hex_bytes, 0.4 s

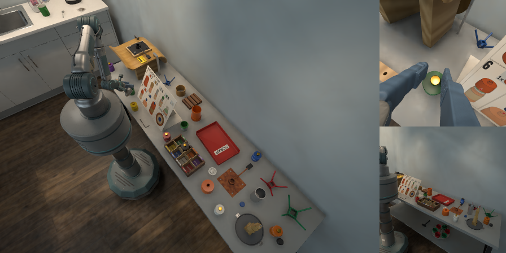R -458 1184 1118, 40 69 60, 83 1 -56, 33. Base. Camera 2090, 2 85 53, 100 -2 0

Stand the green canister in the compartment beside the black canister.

8017FF7FD800800800FF6800800800
